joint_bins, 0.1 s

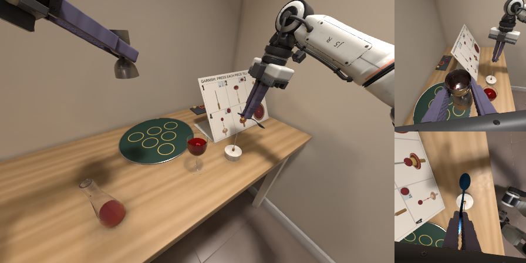R joints 103 24 -75 57 -81 106 116, 574 -154 193, 1 19 -98, -98 -20 -5, 7. L joints 91 46 -29 108 -93 99 22, 484 178 386, 65 -49 -58, -61 -80 0, 44. Torso joints 235. Base. Head 3 36. Camera 157 4 419, 80 4 -59, 4 -100 0

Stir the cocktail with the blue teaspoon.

127 131 137 133 139 125 139 0 128 128 128 128 128 128 128 67 128 128 128 128 128 128
